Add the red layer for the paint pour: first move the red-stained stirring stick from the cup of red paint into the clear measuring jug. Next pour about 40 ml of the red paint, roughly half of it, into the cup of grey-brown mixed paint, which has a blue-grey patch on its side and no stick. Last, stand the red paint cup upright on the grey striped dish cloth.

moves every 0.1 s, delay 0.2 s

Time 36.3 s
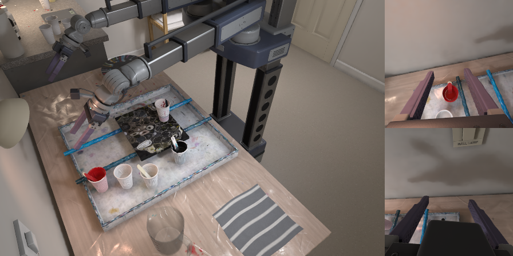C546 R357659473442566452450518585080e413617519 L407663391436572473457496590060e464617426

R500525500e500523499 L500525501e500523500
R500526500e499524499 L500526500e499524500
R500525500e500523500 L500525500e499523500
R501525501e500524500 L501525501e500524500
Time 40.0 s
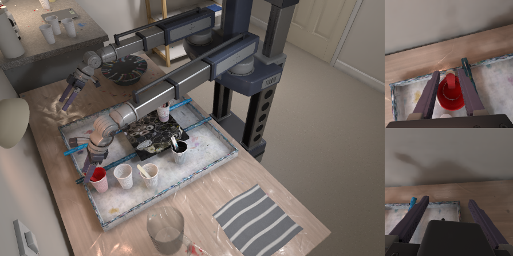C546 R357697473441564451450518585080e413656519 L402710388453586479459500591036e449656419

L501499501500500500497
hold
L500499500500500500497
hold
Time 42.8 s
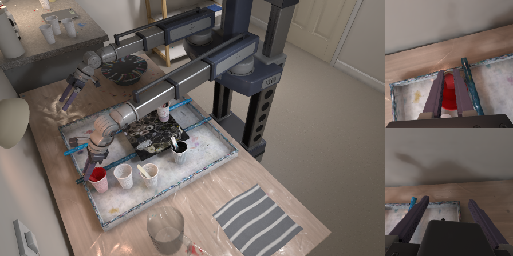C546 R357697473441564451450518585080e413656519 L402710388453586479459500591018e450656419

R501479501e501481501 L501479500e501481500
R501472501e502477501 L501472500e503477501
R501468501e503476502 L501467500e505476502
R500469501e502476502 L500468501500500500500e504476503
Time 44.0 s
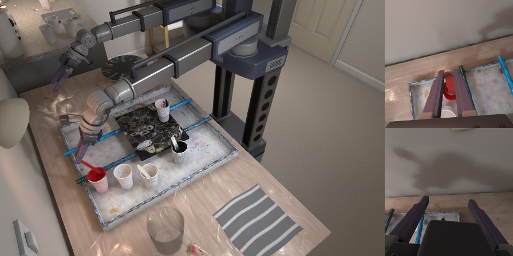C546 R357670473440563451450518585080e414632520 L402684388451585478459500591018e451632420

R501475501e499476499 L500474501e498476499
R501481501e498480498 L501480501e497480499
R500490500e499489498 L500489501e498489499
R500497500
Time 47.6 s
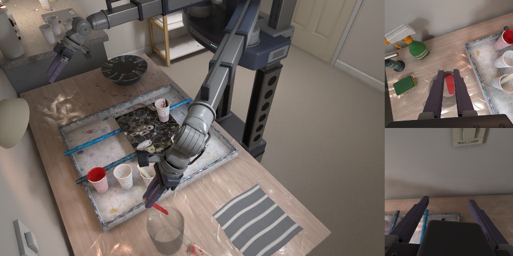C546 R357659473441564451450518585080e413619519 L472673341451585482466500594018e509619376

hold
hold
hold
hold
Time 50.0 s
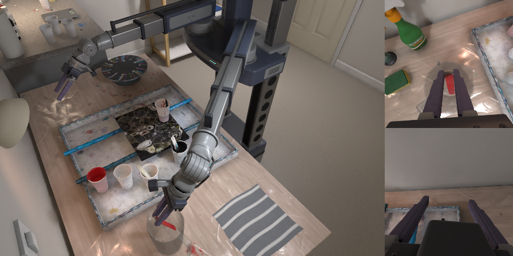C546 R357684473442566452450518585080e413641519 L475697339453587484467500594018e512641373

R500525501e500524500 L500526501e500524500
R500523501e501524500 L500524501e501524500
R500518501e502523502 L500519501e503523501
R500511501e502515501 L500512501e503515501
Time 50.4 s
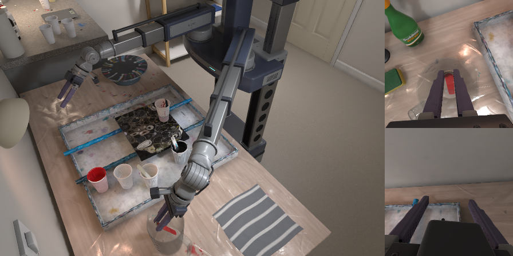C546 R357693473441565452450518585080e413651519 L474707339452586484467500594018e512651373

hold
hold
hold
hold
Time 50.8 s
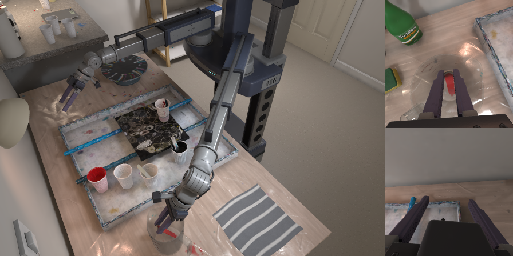C546 R357698473441564451450518585080e413658519 L474711339451585483467500594018e512658374

L500499500500500500515
hold
hold
hold
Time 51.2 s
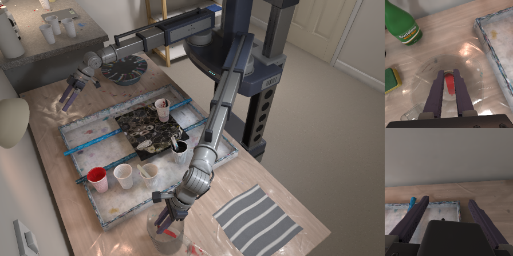C546 R357698473441564451450518585080e413657519 L474711339451586483467500594018e512657373

hold
L501498501
hold
hold
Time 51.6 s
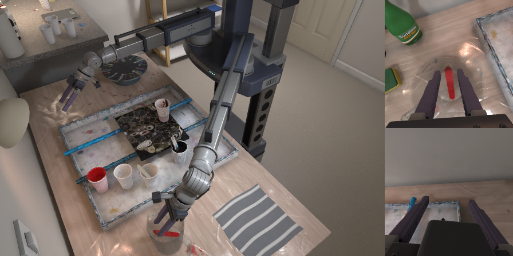C546 R357698473441564451450518585080e413657519 L474711339451586483467500594033e512657373

hold
L500496501499500502500
L500493502498500504500
L502488503497500508500
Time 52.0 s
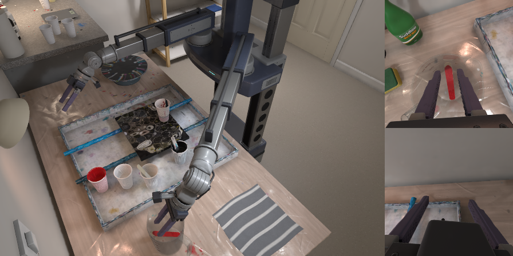C546 R357698473441564451450518585080e413657519 L475711339451585483467500594033e513657373

L503482503496500512540
L504475502494500516540
L502471504494500518540
L489472512495502516540
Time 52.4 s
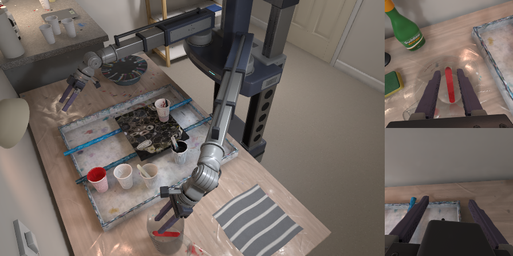C546 R357698473441564451450518585080e413657519 L475706339440577479467500594033e518657376

L474476522496505513534
L462484531497507508500
L457492536499508503500
L455497540500509501500
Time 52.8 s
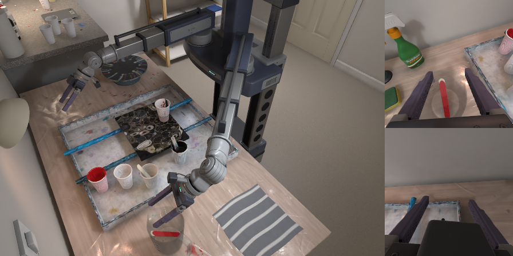C546 R357698473441564451450518585080e413657519 L469697345425562477471500596068e523657382

L457498541500510500500
L459498541500510500500
L458498540500510500500
R500499501 L457499540500510500500
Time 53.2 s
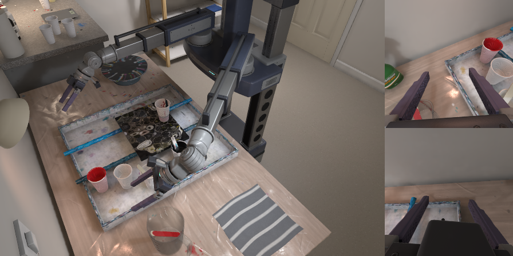C546 R357698473441564451450518585080e413657519 L452696361422561487483500599080e511657391

L456499539500510500500
L456499538500510500500
L457499537500509500500
L461499534500508500500
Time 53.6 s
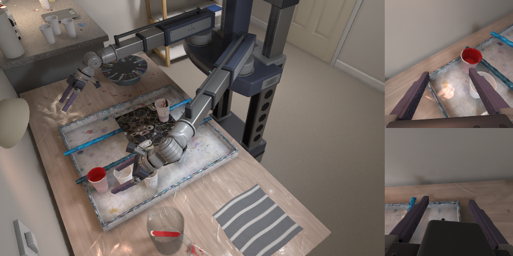C546 R357698473441564451450518585080e413657519 L434696376421561498497500600080e497657399

L466499530500508500500
L476499522500506500500
L485499514500504500500
L494498506
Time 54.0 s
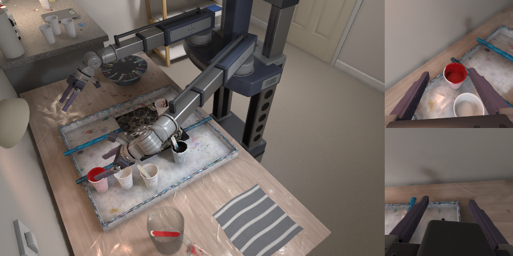C546 R357698473441564451450518585080e413657519 L419696389422562507509500600080e482657406

L498498502
hold
hold
R501501501 L500501501
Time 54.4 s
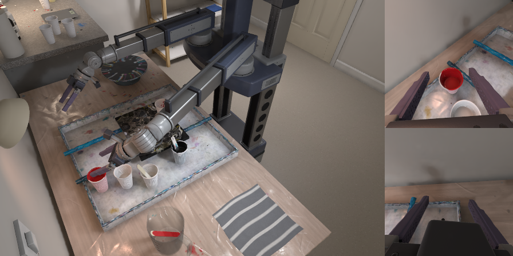C546 R357698473441564451450518585080e413657519 L416696392422562509511500599080e479657407

R501508501e500509500 L501508500e500509500
R500517500e500517500 L501516500e500517500
R500522500e499522499 L500522500e500522500
R500522500e500524500 L500522501e500524501
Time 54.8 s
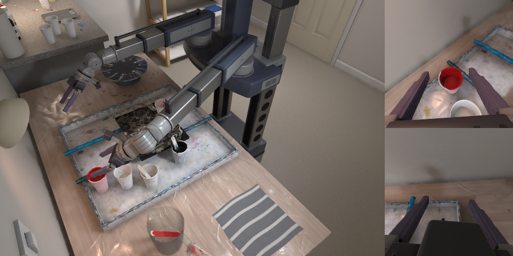C546 R357700473441564451450518585080e413659520 L416698392422562509511500599080e479659407

R500517501e501518500 L500517501e500518501
hold
hold
hold
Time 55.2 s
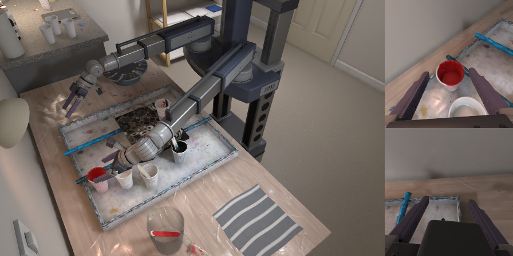C546 R357708473441564451450518585080e413667519 L416707392422562509511500599080e479667407

hold
hold
L500502501500500499500
L499505501499500497500
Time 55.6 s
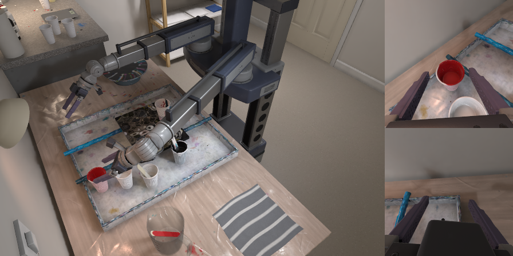C546 R357708473441564452450518585080e413668519 L416707392422562509511500599080e479668407

L498510501499500494500
L497514501499500491500
L497517501499500489500
L497517500499500488500
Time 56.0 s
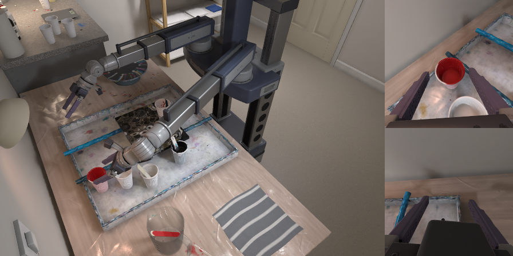C546 R357708473441564451450518585080e413668519 L415710392426566508511500599080e477668407

L498516500498500488500
L499516501498500488500
L500514501498500488500
L501513501499500489497
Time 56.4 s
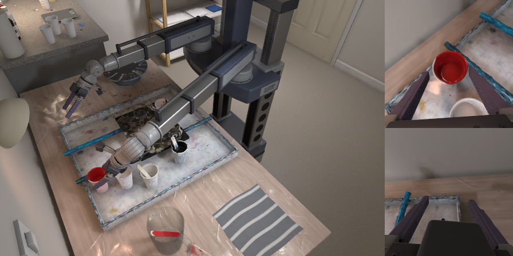C546 R357708473441564451450518585080e413668519 L414717392437578507511500599080e469668407

L500512501499500489496
L500509500499500491500
L500506500499500493500
L501503501499500496500
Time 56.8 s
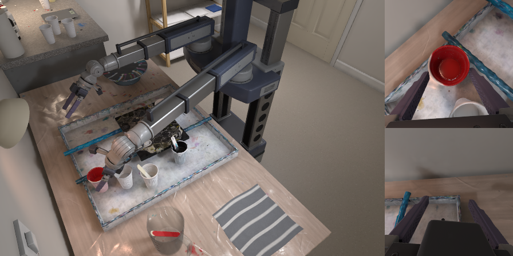C546 R357708473441564451450518585080e413668519 L414722392450587505511500599080e462668408

L501501501500500498497
hold
L500499500500500500497
hold
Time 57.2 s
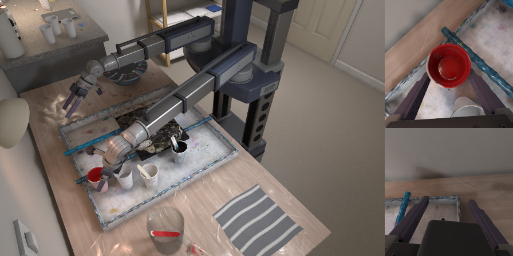C546 R357708473441564451450518585080e413668519 L414724392455589505511500599073e458668408

L500499501500500500497
hold
L500499501500500500497
hold
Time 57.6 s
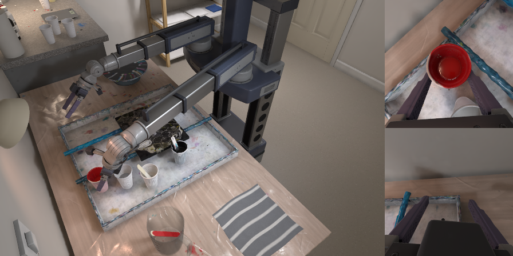C546 R357708473441564451450518585080e413668519 L414724392455589505511500599067e458668408

L500498500500500501497
hold
L501499500500500500497
hold
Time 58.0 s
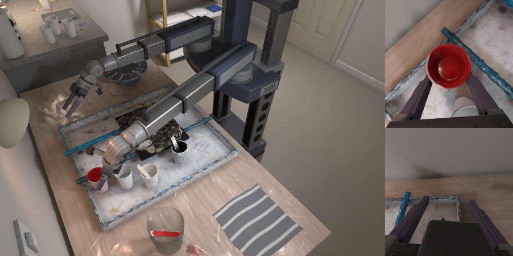C546 R357708473441564451450518585080e413668519 L414724392455589505511500599061e458668408

L500499501500500500497
hold
hold
hold
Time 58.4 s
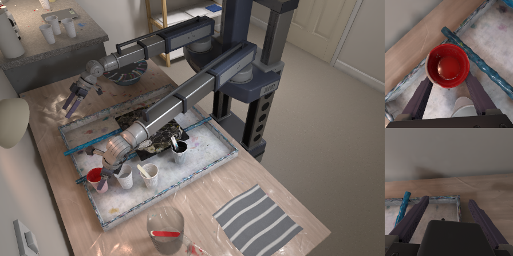C546 R357708473441564451450518585080e413668519 L414724392455589505511500599057e458668408

hold
hold
hold
hold
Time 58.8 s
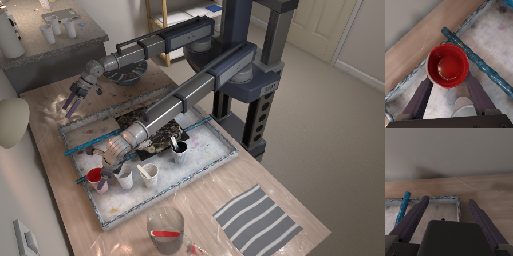C546 R357708473441564451450518585080e413668519 L414724392455589505511500599056e458668408

L501499500499500500497
R501497501 L501497500499500500496
R501491501e501492500 L500491501500500500508e501492501
R501482500e501484500 L500482501e500484500
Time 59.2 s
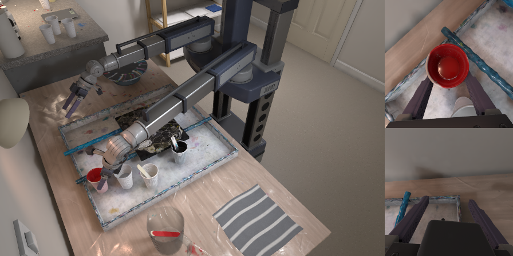C546 R357708473441564451450518585080e413668519 L414724392455589505511501599056e458668408

R500474500e501478500 L500474501e502478500
R500469501e502476501 L501468500500500501508e505476500
R500468501e503476502 L501467500e506476500
R501470501e502476501 L501469501e503476501
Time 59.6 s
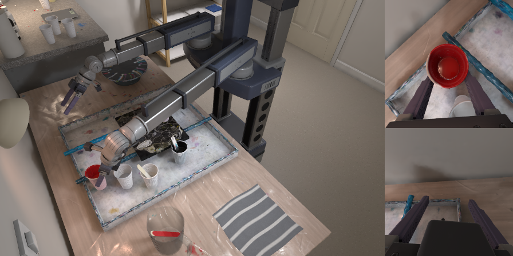C546 R357701473440564451450518585080e413662519 L414717392455589505511500599055e458662408

R501472501e501477500 L500470501e500477501
R501475501e500476499 L500474501e498476501
R500482501e498480498 L500480501e496480501
R500490500
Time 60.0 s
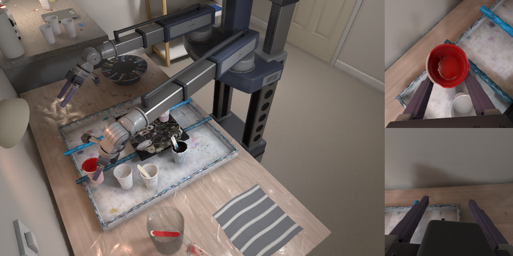C546 R357691473440563451450518585080e414652520 L414706392453588505511500599055e459652408

R500497500
hold
hold
hold
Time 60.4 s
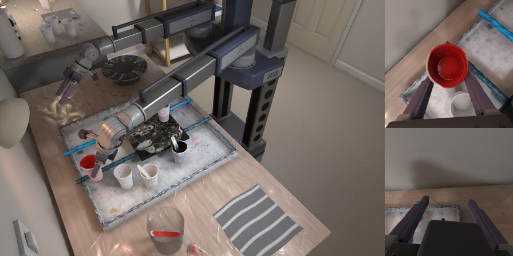C546 R357687473441564451450518585080e413647519 L414703392455589505511500599055e458647408

hold
hold
hold
hold
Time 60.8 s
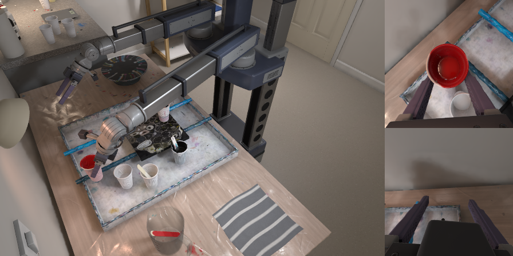C546 R357687473441564451450518585080e413647519 L414703392455589505511500599055e458647408

L501498501
L503498506
L506498512500502500500
L510498524500504500500
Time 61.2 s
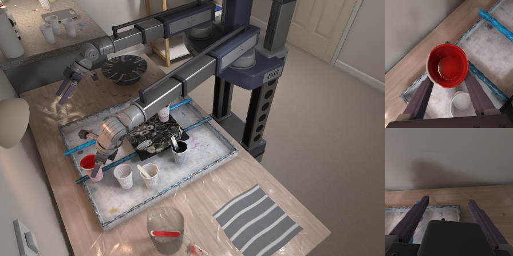C546 R357687473441564451450518585080e413647519 L414703392455589505511500599055e458647408

L514499535500506500500
L518498545500507500500
L521498550500509500500
L521499553500510500500
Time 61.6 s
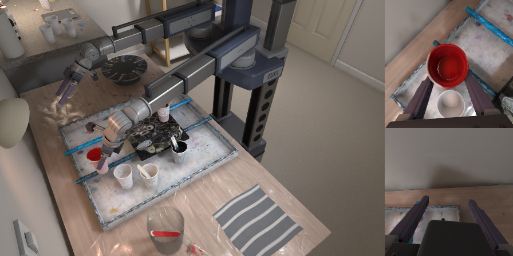C546 R357687473441564451450518585080e413647519 L418703403455589508517500599055e462647415

L519499554500510499500
L517499555500510500500
L516498556500512500500
L513498556500512500500
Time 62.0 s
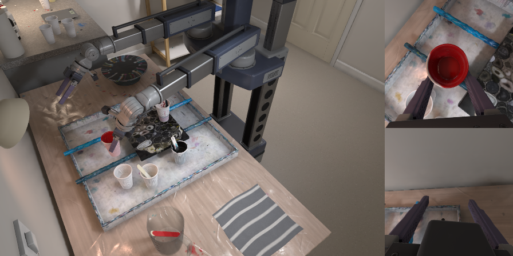C546 R357687473441564451450518585080e413647519 L426703424457589513530500595055e470647432

L511499556500513500500
L509499557500514500500
L508499554499516500500
L507498546497520502500
